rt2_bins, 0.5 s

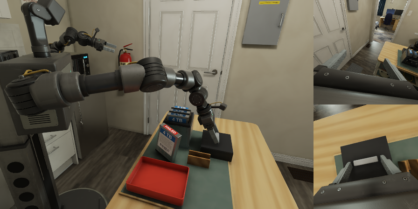R 771 -279 925, 40 -29 -87, -58 -82 0, 84. L 375 453 1259, 95 -15 -29, -20 -97 -16, 110. Camera 288 -846 1354, 29 88 -38, 95 -30 3

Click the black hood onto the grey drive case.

0 131 126 121 128 127 128 123 128 128 128 128 128 128 0
